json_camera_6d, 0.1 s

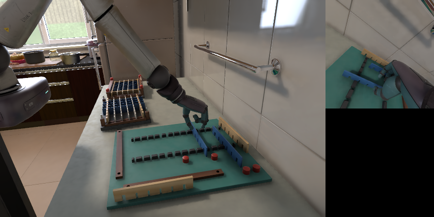R 126 64 746, 14 90 41, 99 -14 -4, 15, tips 15 26 124, 15 68 126, 6 44 74, -10 40 66, -21 39 60. Base. Camera 437, -6 -92 -40
{"arm": {"position": [0.126, 0.064, 0.746], "rotation": [-0.016, -0.408, 0.913, 0.989, -0.138, -0.044], "gripper": 0.015, "thumb": [0.015, 0.026, 0.124], "index": [0.015, 0.068, 0.126], "middle": [0.006, 0.044, 0.074], "ring": [-0.010, 0.040, 0.066], "little": [-0.021, 0.039, 0.060]}, "base": [0.000, 0.000, 0.000]}

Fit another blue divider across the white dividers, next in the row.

{"arm": {"position": [0.127, 0.082, 0.755], "rotation": [-0.007, -0.402, 0.916, 0.987, -0.149, -0.058], "gripper": 0.008, "thumb": [0.015, 0.031, 0.124], "index": [0.015, 0.063, 0.126], "middle": [0.006, 0.044, 0.074], "ring": [-0.010, 0.040, 0.066], "little": [-0.021, 0.039, 0.059]}, "base": [0.000, 0.000, 0.000]}
